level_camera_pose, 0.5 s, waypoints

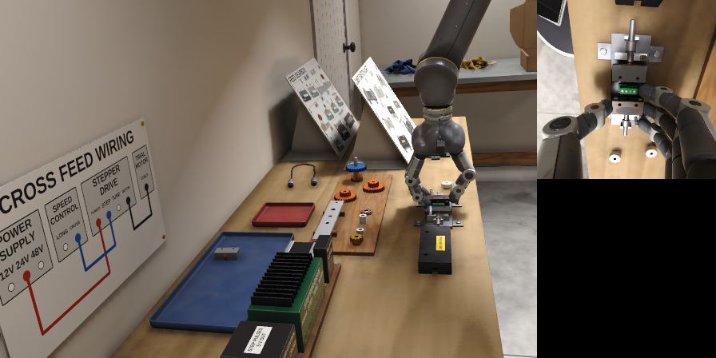R 335 482 1204, 0 100 0, -96 0 27, 44, tips 0 -33 175, 30 27 177, 0 34 178, -30 31 178. Base. Camera 520, -4 32 95, 99 11 0
R584621551500600500404500527044t500500500i500500500m500500500r500500500 B500500500

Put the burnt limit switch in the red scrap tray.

R579607552500600500403500526030t500511497i500499500m500488498r500495498
